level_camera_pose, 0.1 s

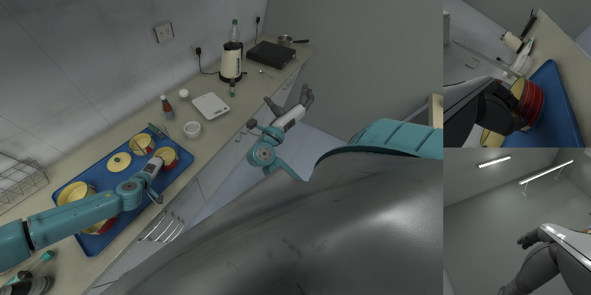R 204 295 406, 2 -6 100, 92 -39 -4, 96, tips 15 -12 123, 21 106 124, 4 106 125. L -277 601 296, -19 91 36, -24 31 -92, 2, tips 15 -39 124, 21 -55 125, 5 -57 126. Base. Head -34 56. Camera 1497, 0 83 56, 100 0 0
R551574352502494600592461496096t500500500i500500500m500500500 L431650324481591536476531408002t500500500i500500500m500500500 B500500500 E500500

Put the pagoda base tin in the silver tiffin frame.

L431650324481591536476531408009t500506500i500495500m500495500
